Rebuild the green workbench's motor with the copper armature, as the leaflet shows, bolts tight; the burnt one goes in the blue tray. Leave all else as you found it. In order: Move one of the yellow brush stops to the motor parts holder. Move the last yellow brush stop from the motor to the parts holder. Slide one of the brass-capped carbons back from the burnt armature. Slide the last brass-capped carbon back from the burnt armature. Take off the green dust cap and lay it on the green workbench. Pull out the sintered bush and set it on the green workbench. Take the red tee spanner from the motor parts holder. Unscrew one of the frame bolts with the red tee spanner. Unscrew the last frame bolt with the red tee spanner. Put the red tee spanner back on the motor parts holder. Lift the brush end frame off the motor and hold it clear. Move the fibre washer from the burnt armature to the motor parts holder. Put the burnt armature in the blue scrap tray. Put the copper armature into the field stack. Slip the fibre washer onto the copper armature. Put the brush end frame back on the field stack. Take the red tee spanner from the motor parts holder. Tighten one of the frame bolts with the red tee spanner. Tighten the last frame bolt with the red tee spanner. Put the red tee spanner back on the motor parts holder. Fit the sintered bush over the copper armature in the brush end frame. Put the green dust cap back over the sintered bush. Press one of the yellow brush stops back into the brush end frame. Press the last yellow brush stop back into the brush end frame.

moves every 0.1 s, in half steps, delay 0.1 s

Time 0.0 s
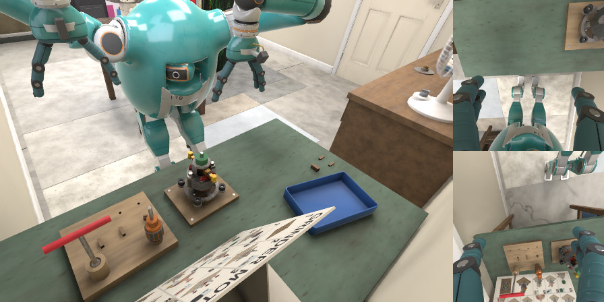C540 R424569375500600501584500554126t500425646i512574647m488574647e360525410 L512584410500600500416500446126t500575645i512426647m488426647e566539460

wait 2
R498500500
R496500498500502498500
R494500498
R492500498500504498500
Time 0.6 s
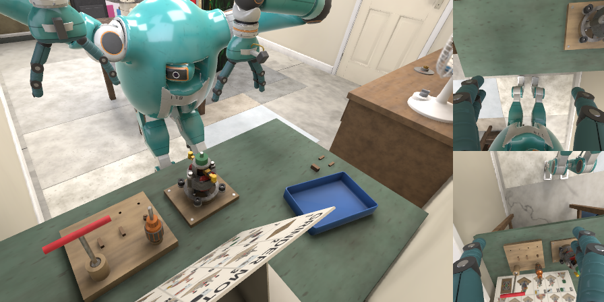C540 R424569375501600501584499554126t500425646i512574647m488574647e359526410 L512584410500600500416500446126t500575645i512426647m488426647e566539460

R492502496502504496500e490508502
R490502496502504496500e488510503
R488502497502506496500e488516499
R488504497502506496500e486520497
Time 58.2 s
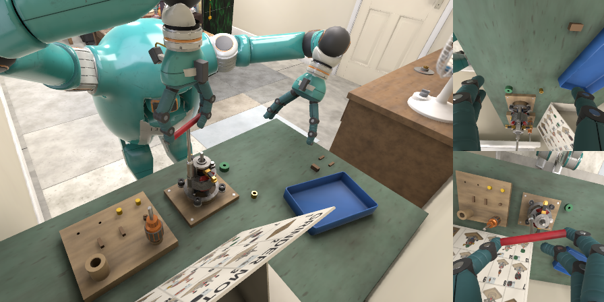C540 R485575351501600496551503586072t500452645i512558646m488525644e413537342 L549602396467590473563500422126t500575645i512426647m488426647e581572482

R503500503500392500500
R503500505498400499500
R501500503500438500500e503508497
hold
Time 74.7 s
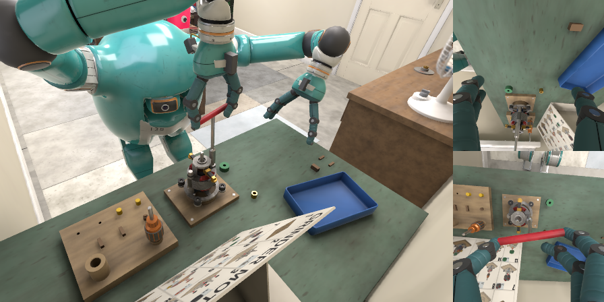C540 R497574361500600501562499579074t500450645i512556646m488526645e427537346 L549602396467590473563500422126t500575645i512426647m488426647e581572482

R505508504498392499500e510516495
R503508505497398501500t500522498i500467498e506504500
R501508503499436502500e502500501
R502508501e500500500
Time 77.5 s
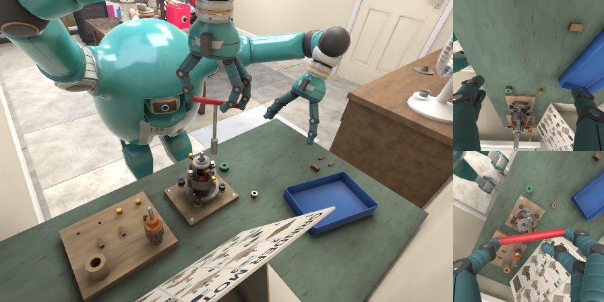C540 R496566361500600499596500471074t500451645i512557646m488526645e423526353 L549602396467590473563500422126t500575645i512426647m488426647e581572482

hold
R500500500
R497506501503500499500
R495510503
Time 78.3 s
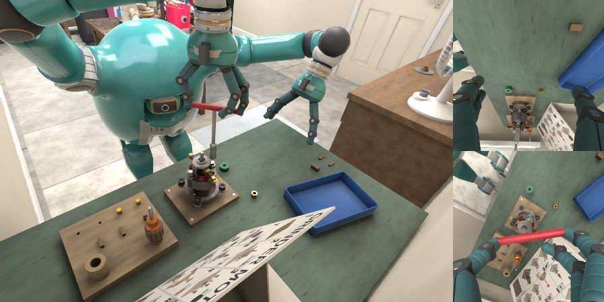C540 R495570361501600500596499471074t500451645i512557646m488526645e422527351 L549602396467590473563500422126t500575645i512426647m488426647e581572482

R499510497
hold
hold
hold
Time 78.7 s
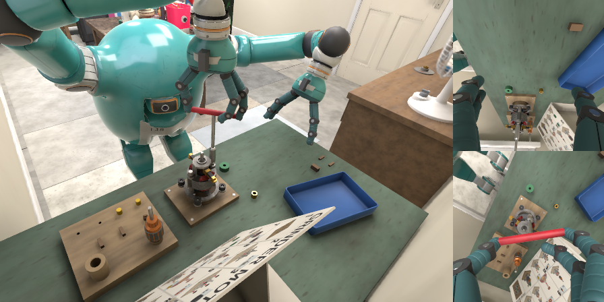C540 R495572361501600500596499471074t500451645i512557646m488526645e422529350 L549602396467590473563500422126t500575645i512426647m488426647e581572482

R498500499501500498500
R498502499
R498504499
R500504500
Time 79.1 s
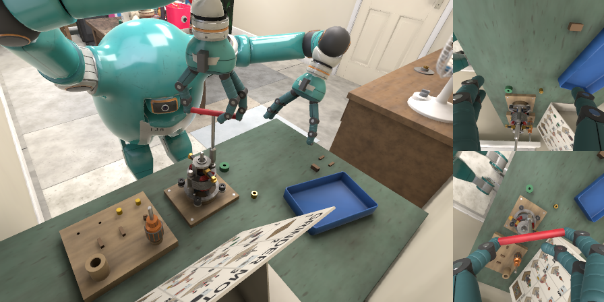C540 R495573361502600501596499471074t500451645i512557646m488526645e421529350 L549602396467590473563500422126t500575645i512426647m488426647e581572482

R500506500
R500508500
R500506500
R500508500500494500500
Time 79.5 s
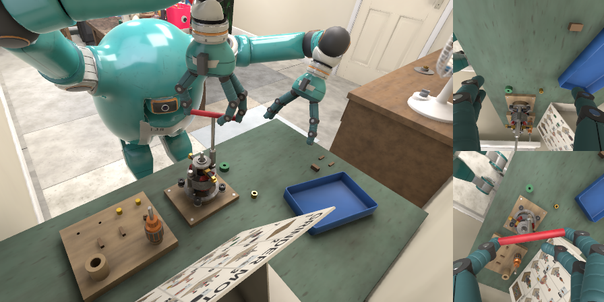C540 R495574361502600501596499471074t500451645i512557646m488526645e421529350 L549602396467590473563500422126t500575645i512426647m488426647e581572482

R503508499500456500500
R505508497500414500500e513520487
R508508496497394501500e515522488
R510508497497392501500e516524489
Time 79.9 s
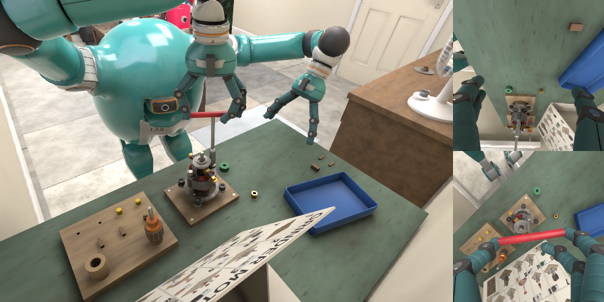C540 R496574361502600501599498513074t500451645i512557646m488526645e422531348 L549602396467590473563500422126t500575645i512426647m488426647e581572482

R508508501500392500500e518526489
R508508503500398500500t500521499i500466498m500501500e516524491
R506508500500436500500
hold
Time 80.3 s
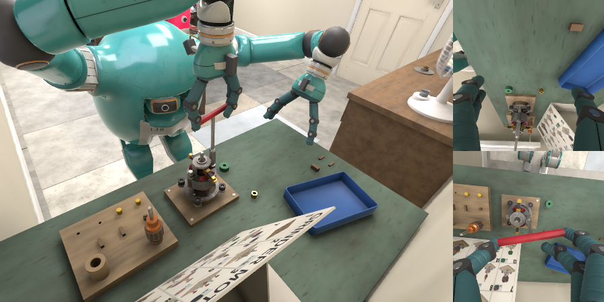C540 R497574361501600502564498577074t500451645i512557646m488527645e426536346 L549602396467590473563500422126t500575645i512426647m488426647e581572482

R500506500500496500500
hold
R500504500
R500498500
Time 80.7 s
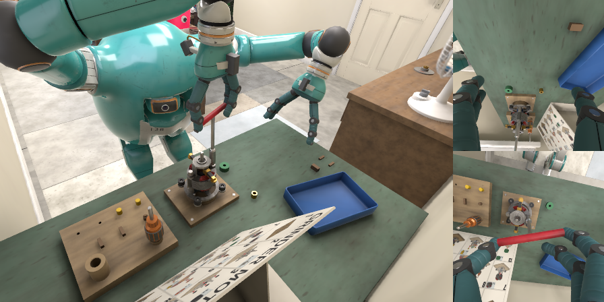C540 R497574361501600502560498580074t500451645i512556646m488527645e426537346 L549602396467590473563500422126t500575645i512426647m488426647e581572482

R500490500
R500476500
R500466500500502500500
R499474502500518500500
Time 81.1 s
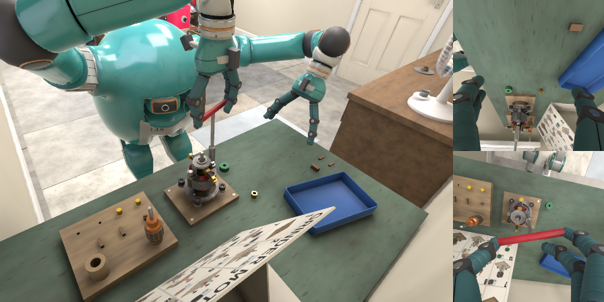C540 R497571360500600502561498580074t500450645i512556646m488527645e426536347 L549602396467590473563500422126t500575645i512426647m488426647e581572482

R499488502499536502500t500523498i500466498m500499500
R499496502499560502500e494482511
R499498504499582502500
R497496503500594500500
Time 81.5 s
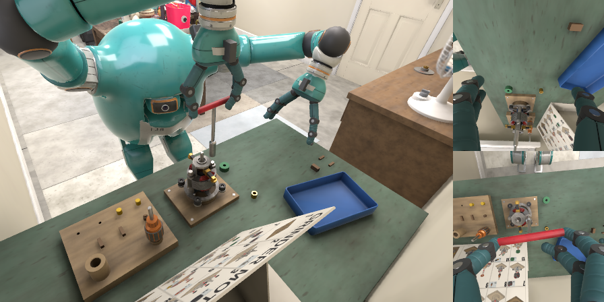C540 R497568361500600501584499554074t500450645i512556646m488527645e426533349 L549602396467590473563500422126t500575645i512426647m488426647e581572482

R499496504500598500500e489478513
R499496504502600501500
R499496504502600501500e492476516
R499498504500600500500
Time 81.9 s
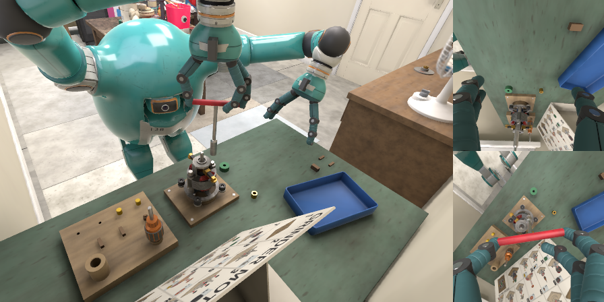C540 R497568362500600501598500482074t500450645i512556646m488526645e425528351 L549602396467590473563500422126t500575645i512426647m488426647e581572482

R499496504499600502500e498492506
R499496504502600501500e503502499
R499498502500600500500
R497498503500600500500e499498502
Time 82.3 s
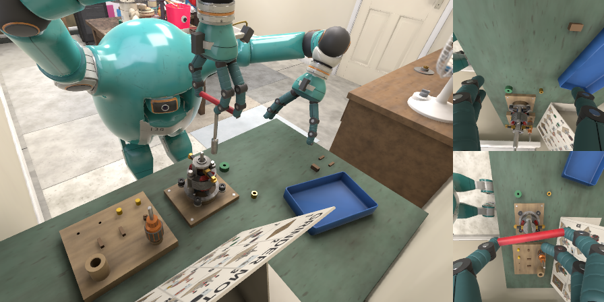C540 R496567362500600501559500419074t500450645i512556646m488526645e424526353 L549602396467590473563500422126t500575645i512426647m488426647e581572482

R498496506500600500500
R499498502500598500500e501504496
R499496502500590500500
R499498502500570500500
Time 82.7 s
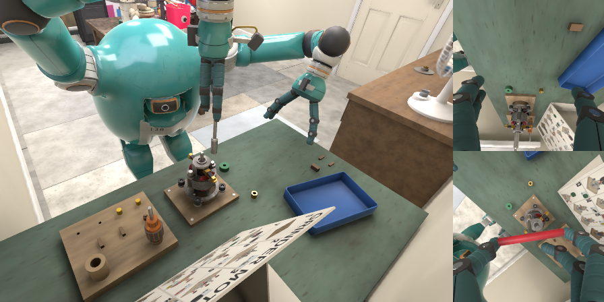C540 R496567363500600500488500401074t500450645i512556646m488526645e424526354 L549602396467590473563500422126t500575645i512426647m488426647e581572482

R499498504500548500500e499500502
R499500502500526500500
hold
hold
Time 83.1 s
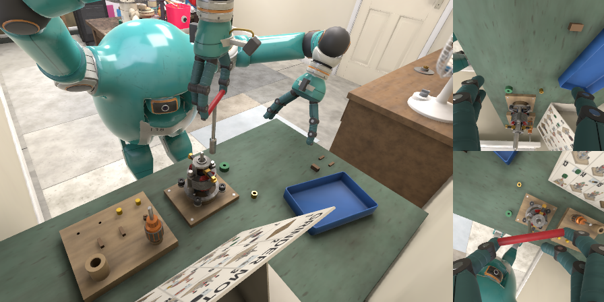C540 R496567363500600499458499409074t500450645i512556646m488526645e424525354 L549602396467590473563500422126t500575645i512426647m488426647e581572482

hold
R501502503498500499500
R503508503496500499500
R503516503
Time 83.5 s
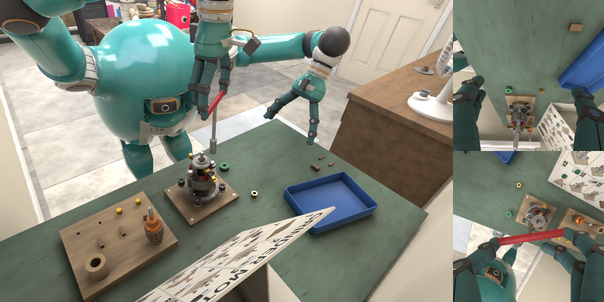C540 R496567364500600498458499409074t500450645i512556646m488526645e424525354 L549602396467590473563500422126t500575645i512426647m488426647e581572482

R502522501
R499522497
R497518497
R498508499
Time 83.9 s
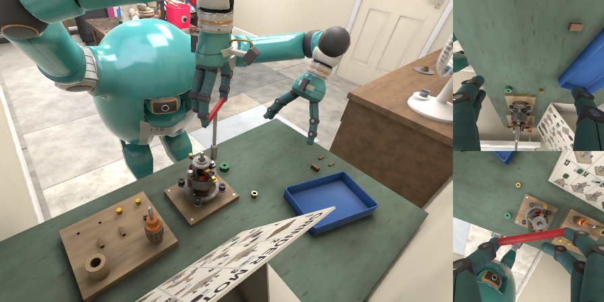C540 R496572364500600498458498409074t500450645i512556646m488526645e423527353 L549602396467590473563500422126t500575645i512426647m488426647e581572482

hold
hold
R500500500497500501500
R499502497497498501500
R499504497499484502500
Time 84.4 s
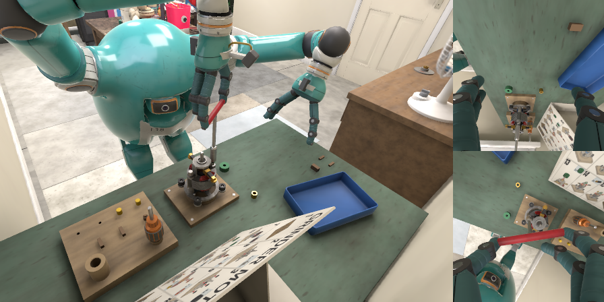C540 R496572364500600497458497409074t500450645i512556646m488526645e423527352 L549602396467590473563500422126t500575645i512426647m488426647e581572482

R499504497500468500500
R499502497500448500500
R497502497500436500500
R499502497500436500500
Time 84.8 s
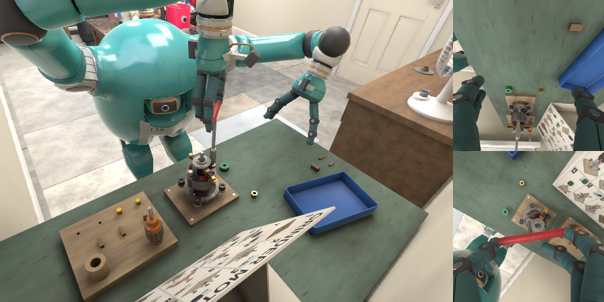C540 R496573363500600497481497402074t500450645i512556646m488526645e423529351 L549602396467590473563500422126t500575645i512426647m488426647e581572482

R499502497500442500500e498508493
R499500497500444500500
R498500499498446499500
R499502497497446501500
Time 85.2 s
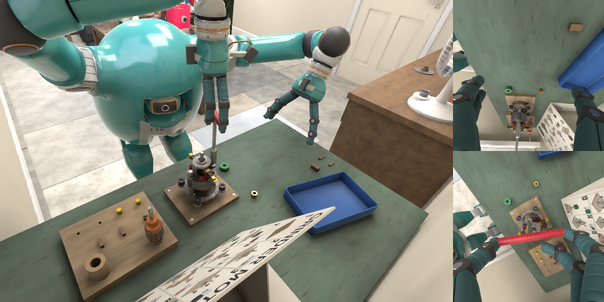C540 R495573362502600498527497404074t500450645i512556646m488526645e423532348 L549602396467590473563500422126t500575645i512426647m488426647e581572482

R499500496499446502500
R501500496500446500500
R501502498500444500500
R501502496500442500500e502510494
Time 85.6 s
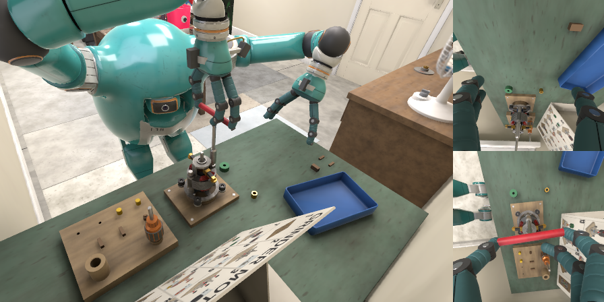C540 R495574362502600498564497423074t500450645i512556646m488526645e424535346 L549602396467590473563500422126t500575645i512426647m488426647e581572482

R501502496500438500500
R501502496500434500500
R503502497498428499500
R503504497497422501500e508514494
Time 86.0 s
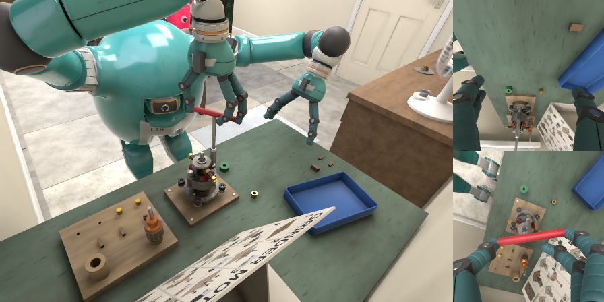C540 R496574361503600500592497460074t500450645i512556646m488526645e424538345 L549602396467590473563500422126t500575645i512426647m488426647e581572482

R503504497499418502500
R505506497500410500500e505506497
R506508496500408500500e502500501
R503506497500440500500
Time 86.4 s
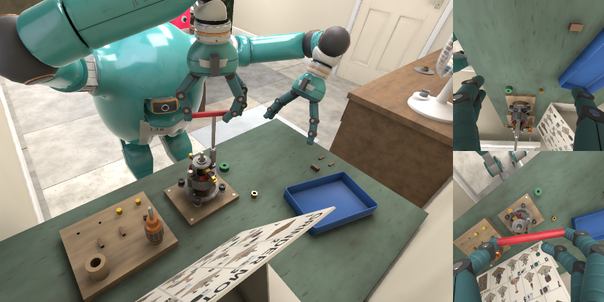C540 R496574361502600501599498513074t500450645i512556646m488526645e426540344 L549602396467590473563500422126t500575645i512426647m488426647e581572482

R502506501500478500500
hold
hold
R500500500
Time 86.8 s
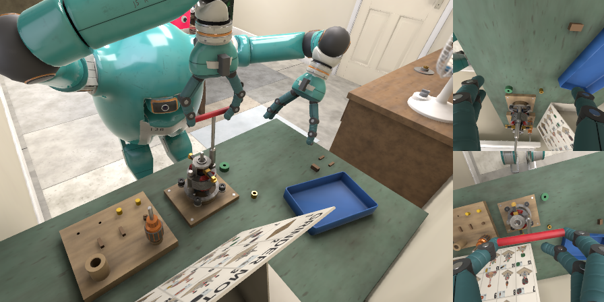C540 R497574361502600502588497548074t500450645i512556646m488526645e427541344 L549602396467590473563500422126t500575645i512426647m488426647e581572482

R501490498t500522498i500467498
R500476500
R499468502500504500500
R501478503500520500500
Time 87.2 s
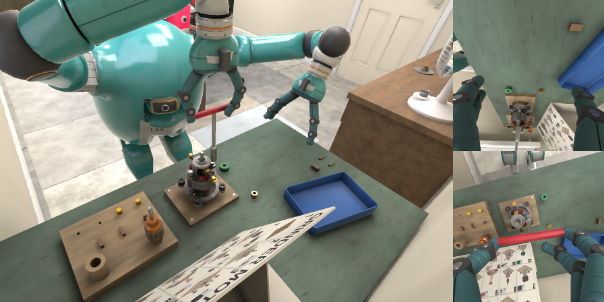C540 R497570360502600502588497548074t500450645i512556646m488526645e427540345 L549602396467590473563500422126t500575645i512426647m488426647e581572482

R501490503499540502500
R499496502499564502500e495482509
R499496504499584502500
R499496504502594501500
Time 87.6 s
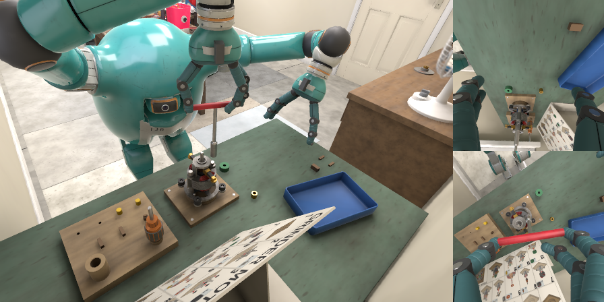C540 R497568361501600501599499512074t500450645i512556646m488526645e427536347 L549602396467590473563500422126t500575645i512426647m488426647e581572482

R501498504502598501500e491476514
R499496504499598502500
R499496504499598502500
R501498504500600500500e493478515
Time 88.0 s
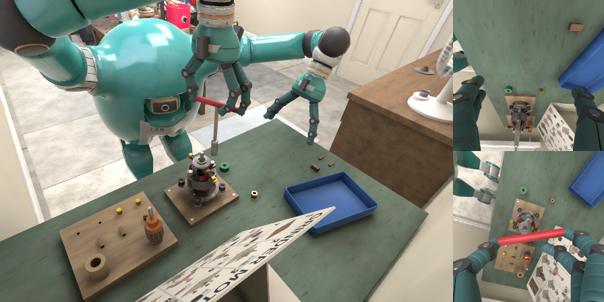C540 R497568362500600500581500442074t500450645i512556646m488526645e426532349 L549602396467590473563500422126t500575645i512426647m488426647e581572482

R501498504500600500500
R498496506500600500500
R499496504498600499500e494476519
R501496504498598499500e498486512
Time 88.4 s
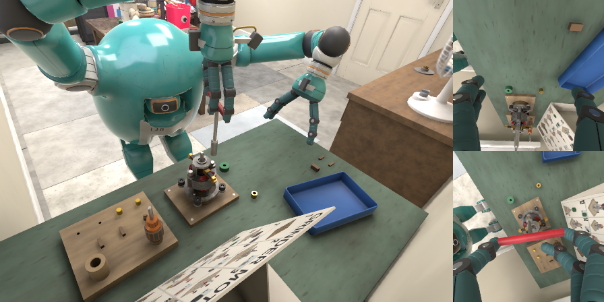C540 R496567363499600499528499404074t500450645i512556646m488526645e425527352 L549602396467590473563500422126t500575645i512426647m488426647e581572482

R500496506498598499500
R499498502498596499500e501498503
R499498502499588497500
R499498502499570497500
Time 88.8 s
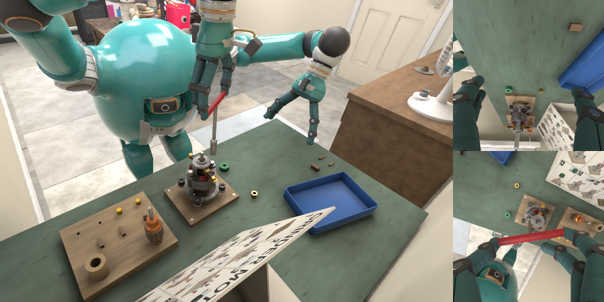C540 R496567363499600497448497414074t500450645i512556646m488526645e425525355 L549602396467590473563500422126t500575645i512426647m488426647e581572482

R499496504498548499500
R501498503500524500500
R502500501500508500500
hold
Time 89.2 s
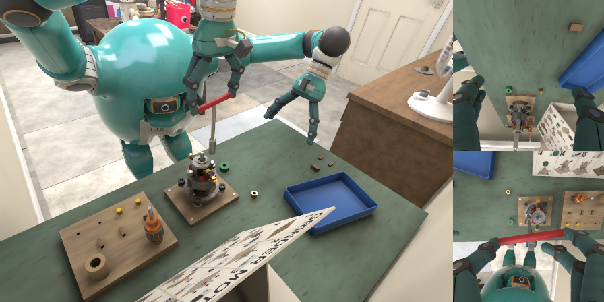C540 R497567364498600497425497434074t500450645i512556646m488526645e424523356 L549602396467590473563500422126t500575645i512426647m488426647e581572482

hold
R502502501
R504506499502500501500
R503514499
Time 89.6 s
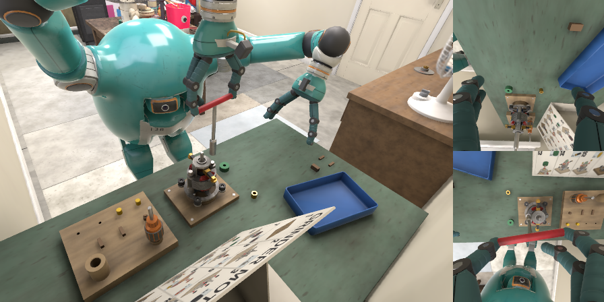C540 R497567364498600497425497434074t500450645i512556646m488526645e425523356 L549602396467590473563500422126t500575645i512426647m488426647e581572482

R500522500
R498522499
R499516497
R499508497
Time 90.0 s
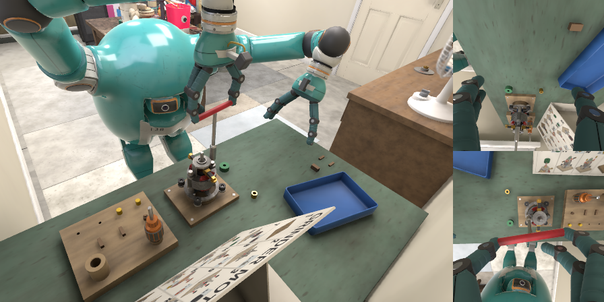C540 R497571364498600498425497434074t500450645i512556646m488526645e425525354 L549602396467590473563500422126t500575645i512426647m488426647e581572482

hold
R499500502
hold
R500500500
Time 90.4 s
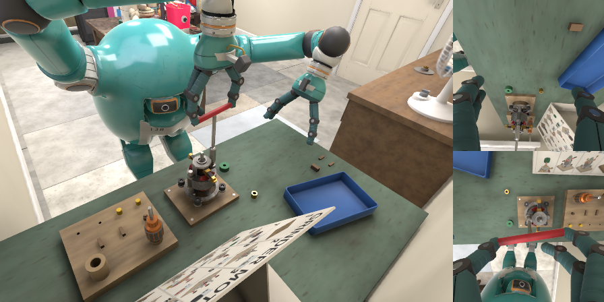C540 R497572364498600498425497434074t500450645i512556646m488526645e424525354 L549602396467590473563500422126t500575645i512426647m488426647e581572482

R501500498
R503502497500498500500
R501504498500484500500
R498504499500468500500
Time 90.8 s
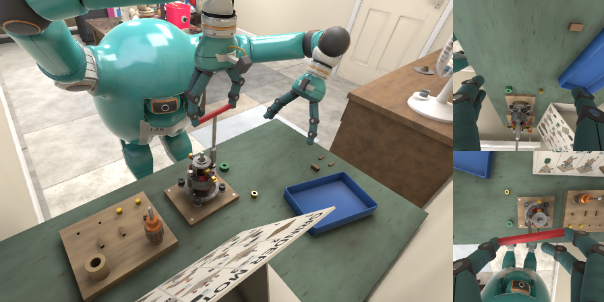C540 R497573363498600498426497432074t500450645i512556646m488526645e425526354 L549602396467590473563500422126t500575645i512426647m488426647e581572482

R496502499500450500500
R496502499500436500500
R498502499500436500500
R498502499500442500500
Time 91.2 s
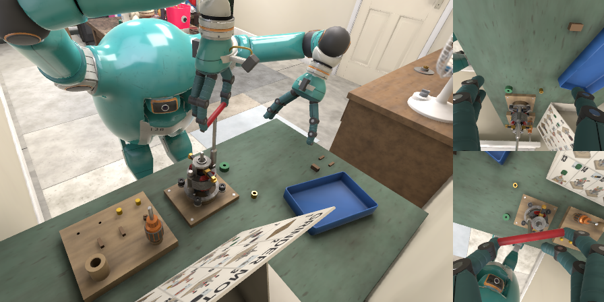C540 R496574363499600498459497409074t500450645i512556646m488526645e424528351 L549602396467590473563500422126t500575645i512426647m488426647e581572482

R497502497500444500500e496508492
R497500497500446500500
R499500497498446499500i500466498
R499502497498446499500
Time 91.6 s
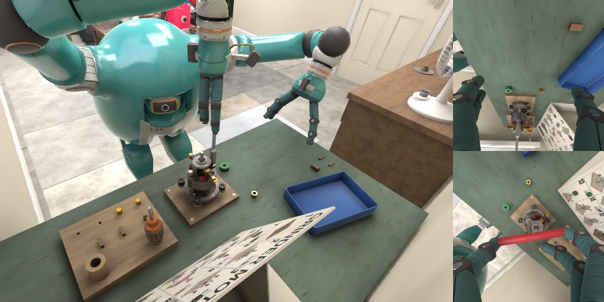C540 R496574363500600498500498400074t500450645i512556646m488526645e424531349 L549602396467590473563500422126t500575645i512426647m488426647e581572482

R499502497500446500500
R499502496500444500500
R499502496498442499500e500510494
R499502496498438499500
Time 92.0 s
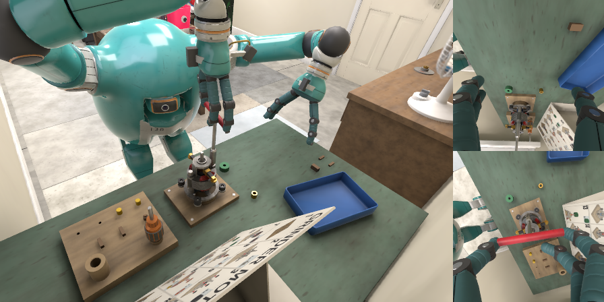C540 R496574362502600498541498409074t500450645i512556646m488526645e424534347 L549602396467590473563500422126t500575645i512426647m488426647e581572482

R501502496498432499500
R502502494498428499500
R502502494498424499500e503514492
R503502497498418499500
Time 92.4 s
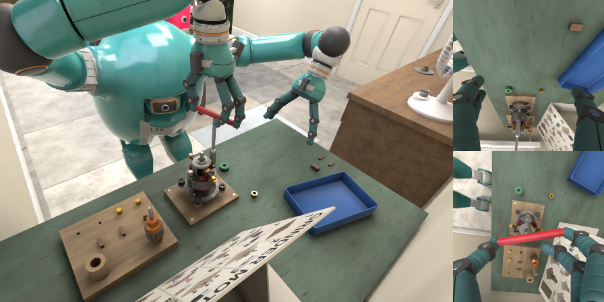C540 R496574361502600499582498442074t500450645i512556646m488526645e425538345 L549602396467590473563500422126t500575645i512426647m488426647e581572482

R503504497498408499500
R506504496499406497500e507518492
R503502497499440497500
hold
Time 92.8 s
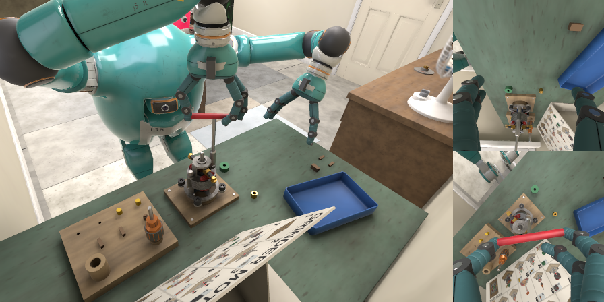C540 R496575360503600501600497504074t500450645i512556646m488526645e426542343 L549602396467590473563500422126t500575645i512426647m488426647e581572482

R502500501
hold
Rt500517499i500474500
Rt500506500i500491501
Rt500499500i500501500m500501500
Rt500498500i500502500m500502500
